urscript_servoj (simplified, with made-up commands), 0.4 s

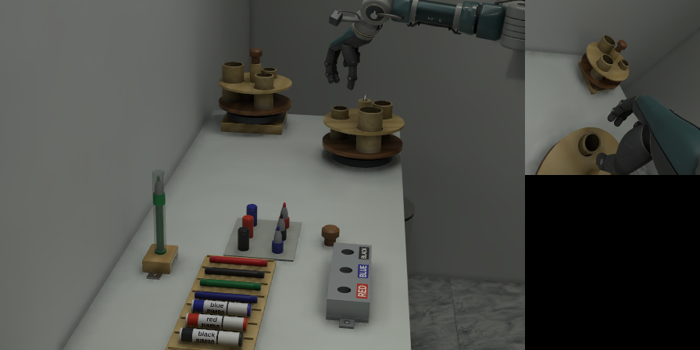R joints 84 73 -78 64 -120 69 -133, 566 -634 185, -1 1 -100, 61 -79 -2, 52, tips 15 13 125, 23 80 126, 7 80 126, -10 40 66, -22 40 58. Torso joints 717. Base. Camera 496 1391 723, 12 -92 -36, -99 -13 2
servoj([1.4689, 1.2715, -1.3640, 1.1089, -2.0927, 1.1960, -2.3266])
rq_move(116)
set_thumb([0.015, 0.013, 0.125])
set_index([0.023, 0.080, 0.126])
set_middle([0.007, 0.080, 0.126])
set_ring([-0.010, 0.040, 0.066])
set_little([-0.022, 0.040, 0.058])
set_torso([0.717])
set_base([0.000, 0.000, 0.0000])

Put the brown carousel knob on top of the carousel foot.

servoj([1.4679, 1.2736, -1.3645, 1.1172, -2.0945, 1.1978, -2.3204])
rq_move(115)
set_index([0.023, 0.081, 0.126])
set_middle([0.007, 0.079, 0.125])
set_ring([-0.010, 0.040, 0.065])
set_little([-0.021, 0.039, 0.060])
set_base([0.000, 0.000, -0.0004])
